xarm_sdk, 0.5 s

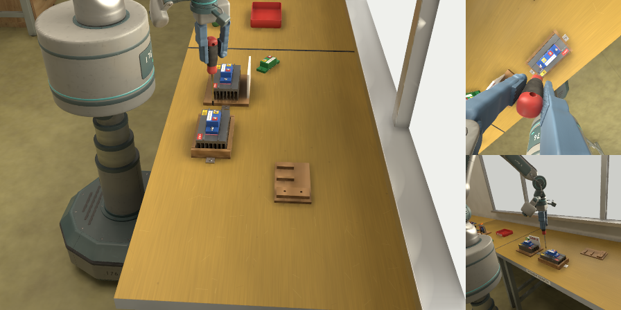R 395 -280 1020, -1 5 -100, -88 -48 -1, 31. Base. Camera 580 -1503 1666, -8 78 -62, 100 9 -1
arm.set_servo_cartesian([395.1, -279.7, 1020.1, -179.3, 2.7, -61.1])
arm.set_gripper_position(291)
base.move(0.0, 0.0, 0.0)

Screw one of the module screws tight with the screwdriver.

arm.set_servo_cartesian([396.3, -283.3, 1013.0, -179.2, 2.7, -61.1])
arm.set_gripper_position(1)
base.move(0.1, 0.1, 0.0)
